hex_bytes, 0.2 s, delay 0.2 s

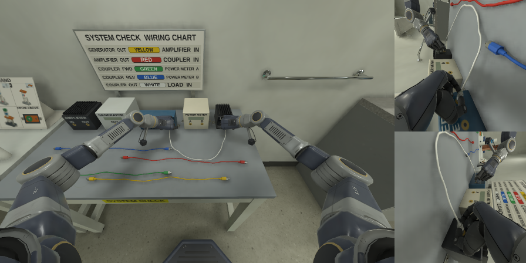R 161 525 580, -2 73 68, -100 0 -3, 3, tips 18 33 107, 18 58 108, 6 46 62, -10 43 56, -22 42 50. L -159 524 576, 2 73 69, -100 0 3, 3, tips 18 -33 107, 18 -58 108, 6 -45 63, -10 -43 55, -22 -41 51. Base. Head 0 44. Camera 564, 0 70 72, 100 0 0

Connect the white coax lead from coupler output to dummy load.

7F27F981D7F08077F2FFF80183B7DC80E7C97E18007F380E8008008008008008007F17FF813817806818FFF8067CC7D97FE82A7D9800800800800800800800800800800800800800800
